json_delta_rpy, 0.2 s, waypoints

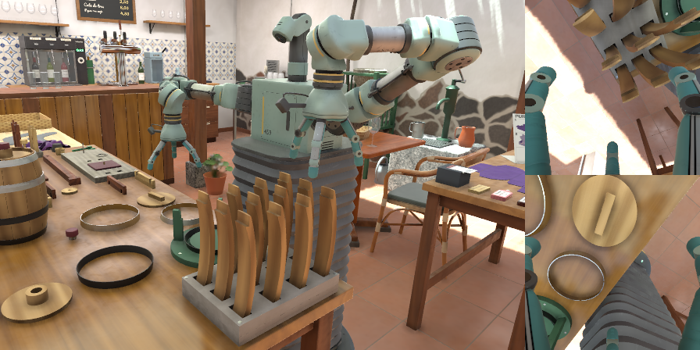R 304 -321 149, 0 0 -100, -100 -3 0, 142, tips 0 -95 139, 84 48 138, -84 49 137. L 350 406 332, 0 0 -100, 0 -100 0, 142, tips 0 82 147, 71 -41 147, -71 -41 147. Base. Camera 966 925 545, -63 -72 -30, -76 65 3

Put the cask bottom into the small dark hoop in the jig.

{"right": {"position": {"x": 33.1, "y": -39.3, "z": -42.1}, "rotation": {"roll": 0.0, "pitch": 0.1, "yaw": 8.0}, "thumb": {"thumb_x": 0.0, "thumb_y": 12.0, "thumb_z": 7.0}, "index": {"index_x": -11.0, "index_y": -6.0, "index_z": 8.0}, "middle": {"middle_x": 11.0, "middle_y": -6.0, "middle_z": 8.0}}, "left": {"position": {"x": 0.1, "y": -0.6, "z": 0.2}}}
